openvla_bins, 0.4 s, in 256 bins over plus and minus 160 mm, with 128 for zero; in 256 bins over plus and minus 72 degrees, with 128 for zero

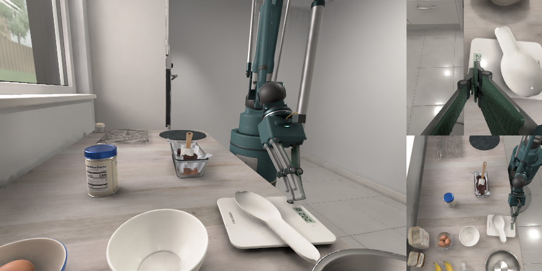R 241 146 492, 7 91 -41, -98 -1 -19, 0. Camera 288, 5 -98 -21

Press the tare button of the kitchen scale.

127 119 127 128 128 128 0
